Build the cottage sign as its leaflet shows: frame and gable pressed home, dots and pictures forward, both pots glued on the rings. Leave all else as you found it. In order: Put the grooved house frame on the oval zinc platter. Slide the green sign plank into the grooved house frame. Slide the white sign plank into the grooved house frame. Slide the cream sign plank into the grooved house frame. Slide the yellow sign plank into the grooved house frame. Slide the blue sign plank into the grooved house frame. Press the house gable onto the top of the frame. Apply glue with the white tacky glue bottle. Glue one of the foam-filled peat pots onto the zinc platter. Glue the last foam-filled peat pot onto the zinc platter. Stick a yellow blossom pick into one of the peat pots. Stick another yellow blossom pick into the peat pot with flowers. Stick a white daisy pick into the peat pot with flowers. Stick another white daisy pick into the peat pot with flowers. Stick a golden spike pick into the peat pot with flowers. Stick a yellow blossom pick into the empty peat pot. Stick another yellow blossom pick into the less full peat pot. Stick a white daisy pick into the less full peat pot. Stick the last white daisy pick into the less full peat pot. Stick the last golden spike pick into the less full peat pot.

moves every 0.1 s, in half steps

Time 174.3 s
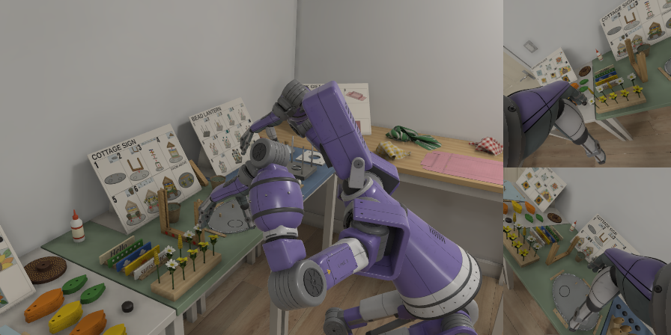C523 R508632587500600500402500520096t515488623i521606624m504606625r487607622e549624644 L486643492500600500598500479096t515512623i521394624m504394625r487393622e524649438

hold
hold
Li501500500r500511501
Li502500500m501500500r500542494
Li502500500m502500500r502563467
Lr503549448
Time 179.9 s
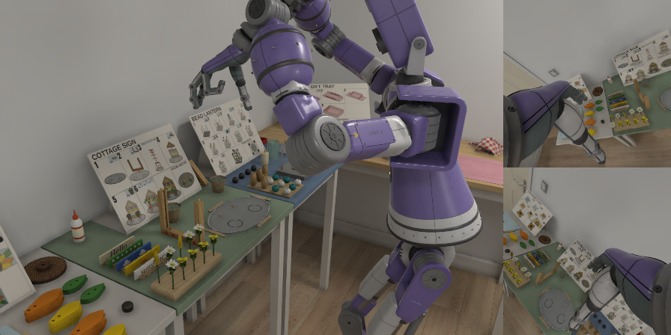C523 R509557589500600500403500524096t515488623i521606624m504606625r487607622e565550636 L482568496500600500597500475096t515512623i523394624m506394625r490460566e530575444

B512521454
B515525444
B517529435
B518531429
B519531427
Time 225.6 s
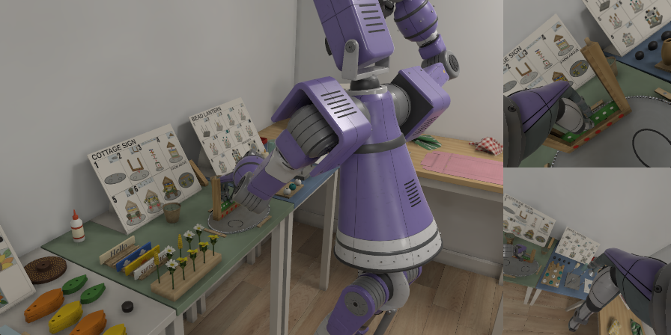C523 R592557634500600500432500573096t515488623i521606624m504606625r487607622e653569611 L480691619493600507582509444001t515461624i522444626m503445626r490460566e502639526

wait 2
Lt499500500i499501500m501501500
Li500501500m500501500
Lt500500499i500500499m499500500
Lt500500499i500499500m499499500
Lt500501500i500498500m500498500
L502496500t500502500i500497500m500497499
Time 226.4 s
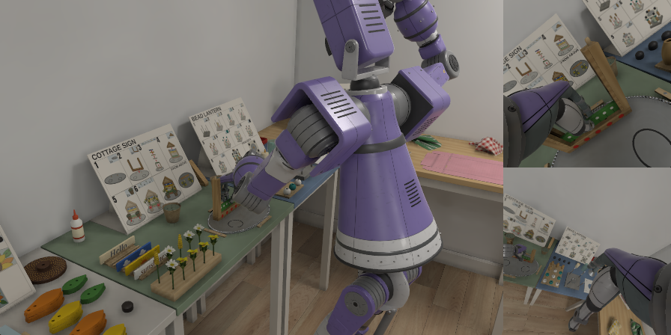C523 R592558634500600500432500573096t515488623i521606624m504606625r487607622e653569611 L480691619493600507582509444005t515463624i521442626m503443626r490460566e502639526

L502472500t500505500i500496499m500495499
L506446497i501497500m502497500
L521422488i502499500e481494492
L536410474m502500500
L536406462498498500500
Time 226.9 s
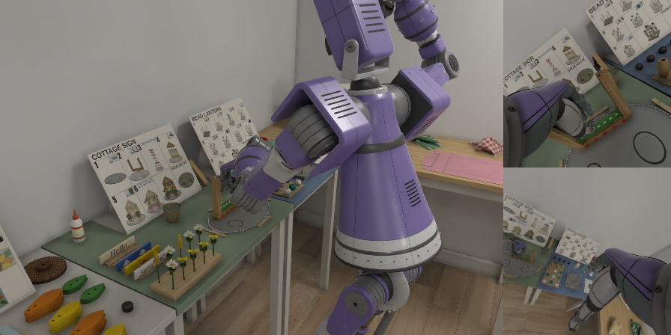C523 R592557634500600500432500573096t515488623i521606624m504606625r487607622e653569611 L484675616493599507582510444014t515467624i523439626m505439626r490460566e498639523

L525414451m501500499
L503432431
L479452412498498500500m501500500
L460470404e454506424
L450484403
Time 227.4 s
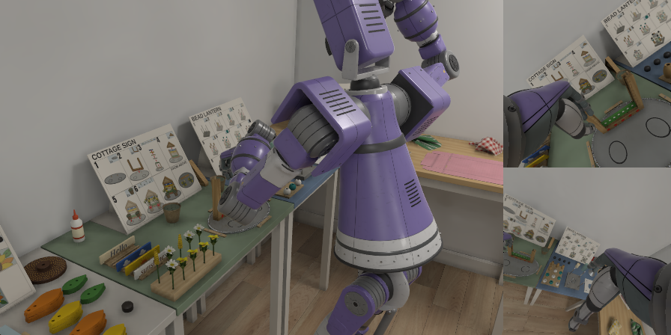C523 R592558634500600500432500573096t515488623i521606624m504606625r487607622e653569611 L483658596492599507583510445014t515468624i523439626m506439625r490460566e491641510

L446494403498498500500
L444498405
L442500406e467488397
L440502406500498502500e469478393
L438510408
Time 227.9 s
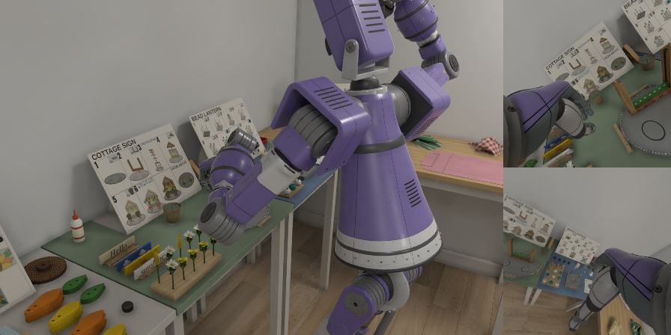C523 R593557634500600500432500573096t515488623i521606624m504606625r487607622e653569611 L468658570491599507583511446014t515468624i523439626m507439625r490460566e482639483

L436518410
L435524416
L433534421498498500500
L430544427
L431552433500498502500
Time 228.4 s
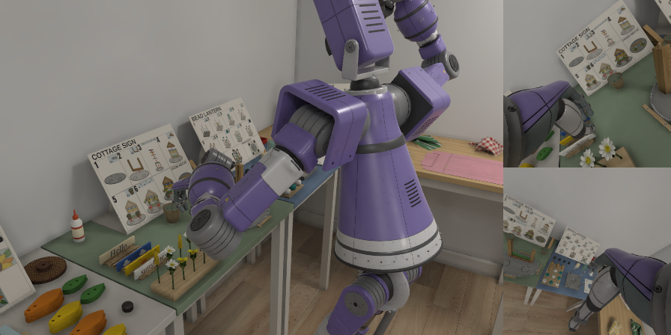C523 R593558634500600500432500573096t515488623i521606624m504606625r487607622e653569611 L450666548491599506584511447014t515468624i523439626m507439625r490460566e480629456

L429562439e502464445
L430568445
L433570453500498500500
L437572456
L446562463500498502500
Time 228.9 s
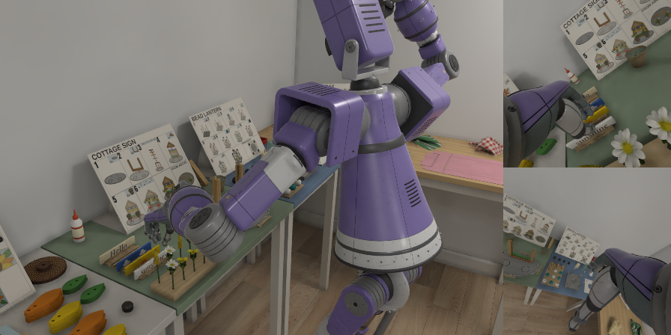C523 R592558634500600500432500573096t515488623i521606624m504606625r487607622e653569611 L431684533491599506584511448014t515468624i523439626m507439625r490460566e481624447

L459548472
L476528484
hold
hold
hold
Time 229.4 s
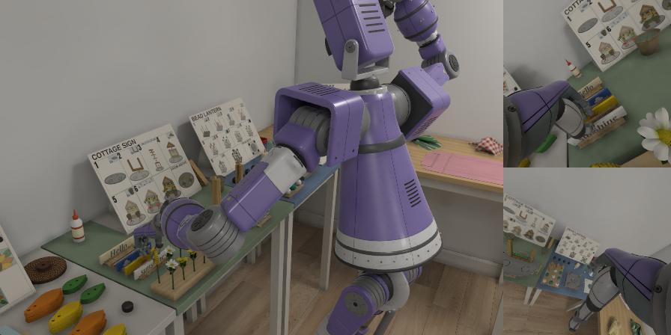C523 R593558634500600500432500573096t515488623i521606624m504606625r487607622e653569611 L425691529490599506585512448014t515468624i523439626m507439625r490460566e482625448

L504510500
L508520499500498500500
L506522499
L502520500
L500514500
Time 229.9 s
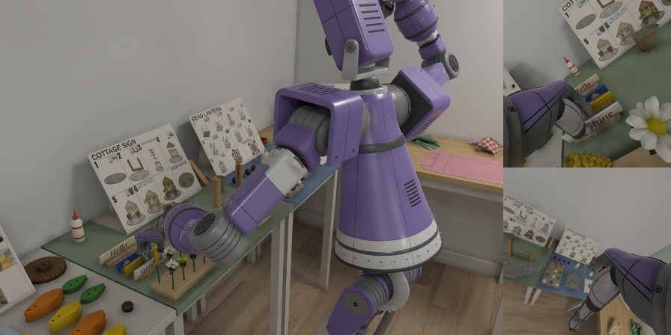C523 R593558634500600500432500573096t515488623i521606624m504606625r487607622e653569611 L426695529490599506585512449014t515468624i523439626m507439625r490460566e483628448

hold
hold
hold
Lt501493500i498507499m497506500
hold
hold
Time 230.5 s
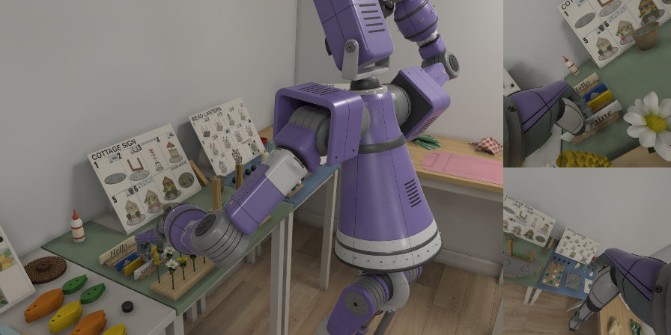C523 R592558634500600500432500573096t515488623i521606624m504606625r487607622e653569611 L426696529490599506585512449004t515463625i522444625m504444626r490460566e484628449

Lt500497500i499502500m500502500
Lt500495499i499503500m501503499
Lt500493499i498505500m501505499
Lt500492498i499506499m501506498
Lt500491498i499506498m500507498
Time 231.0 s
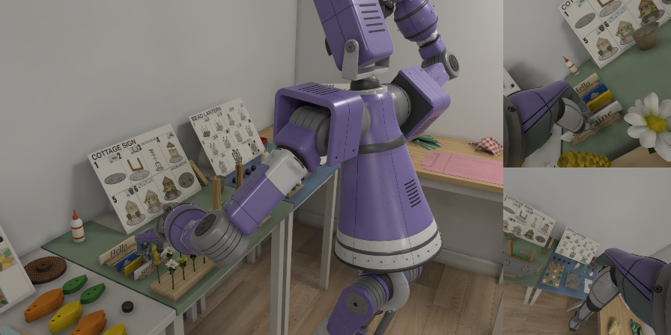C523 R593558634500600500432500573096t515488623i521606624m504606625r487607622e653569611 L426695529490599506585512449002t515462625i520446626m505445626r490460566e484628449

Lt500489496i501500499m500507496
Lt500488496i502495501
hold
L500500500t498498499i500504498m500501499
L500496500i499505498m500502498
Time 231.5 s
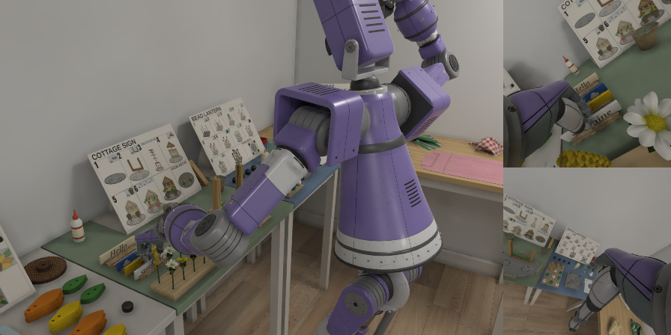C523 R593558634500600500432500573096t515488623i521606624m504606625r487607622e653569611 L426696529490599506585512449003t514462625i521444626m504444626r490460566e484628449

L500482500t498498498m500504497
L500464502t499496498i499504499m500505497
L505446512t500494498i500505499m500506498
L512434523t500492498i500505498
L522424536500502500500e480478504
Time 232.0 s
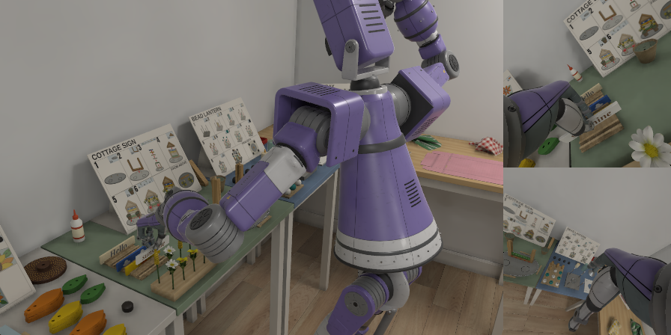C523 R592557634500600500432500573096t515488623i521606624m504606625r487607622e653569611 L428683532490599506585512449002t513463625i521446625m504446625r490460566e481624447

L527416547e477482514
L529414551
L532414553t500495499i500500501m501499500
L534418553500502498500t501493499m501498501
L534418559t501491498m501498501
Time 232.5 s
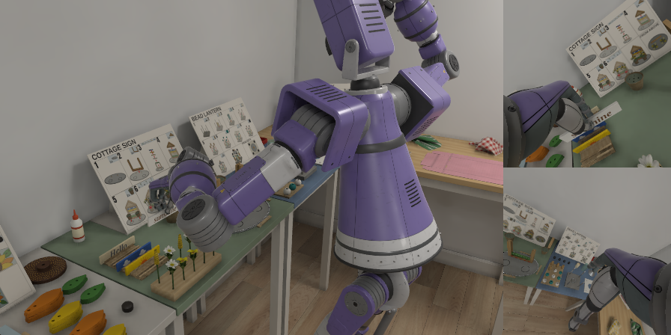C523 R592558634500600500432500573096t515488623i521606624m504606625r487607622e653569611 L437659546490599506584512448003t514462625i521444627m504443626r490460566e476622454

L539428566500502500500t501490498i500502499m501501501
L542438572i500499499m500504499
L544448578500502500500t501491497m499507497
L549456583
L551468587500502500500
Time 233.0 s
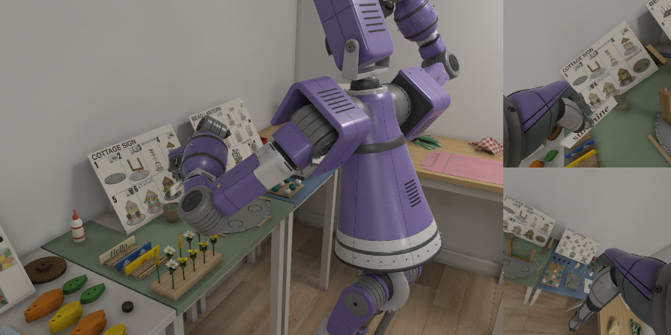C523 R592558634500600500432500573096t515488623i521606624m504606625r487607622e653569611 L449644567490599506584512447002t515459624i521440627m503444626r490460566e472628478

L551478587e502508600
L554488589e510504597
L554496589500502500500e518504595
L556496593e526500594
L554502591e529498589
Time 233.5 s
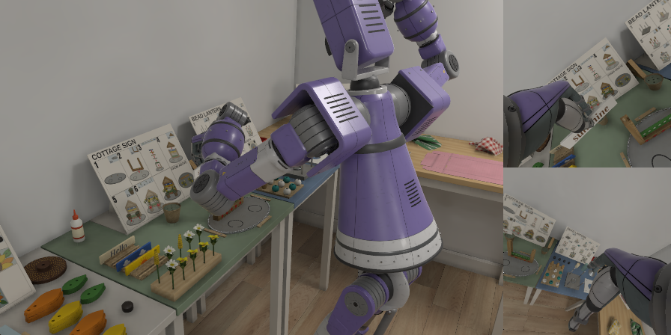C523 R592557634500600500432500573096t515488623i521606624m504606625r487607622e653569611 L463642592490599506583512446002t515459624i521440627m503444626r490460566e476629505

L554502591502502500500
L554508591
L554514589
L551526581502502502500
L539540562
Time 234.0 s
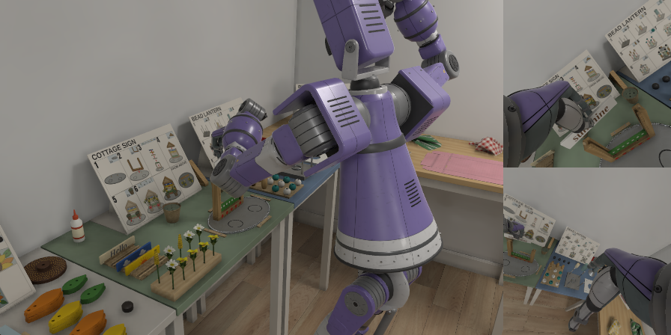C523 R593558634500600500432500573096t515488623i521606624m504606625r487607622e653569611 L477646615490599507582512444002t515459624i521440627m503444626r490460566e487627527

L524548540502502500500
L510532517
L503512506
hold
hold
L502502498500510504500
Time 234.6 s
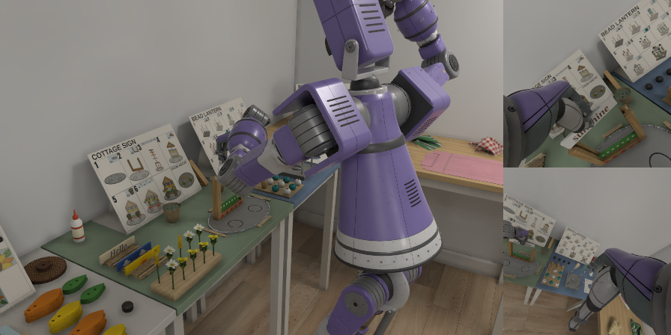C523 R592557634500600500432500573096t515488623i521606624m504606625r487607622e653569611 L479652619490599507582512444002t515459624i521440627m503444626r490460566e491628530

L504502498501520506500
L504502498503522506500e480502478
L504502498503522506500
L504502498500514504500
hold
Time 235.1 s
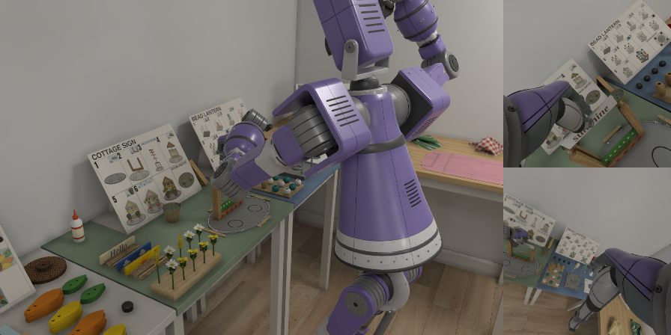C523 R592557634500600500432500573096t515488623i521606624m504606625r487607622e653569611 L480652619486599510570517431002t515459624i521440627m503444626r490460566e487629525

L500500500
hold
hold
L500500502494500503500
L500502502491502507500
L502506502493502507500
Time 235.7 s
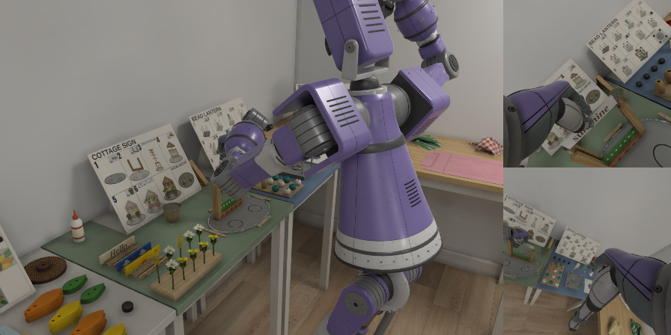C523 R592557634500600500432500573096t515488623i521606624m504606625r487607622e653569611 L480652619484598507569516430002t515459624i521440627m503444626r490460566e488628526

L502512500
L500512500
L500510500
L502510502
L502510502
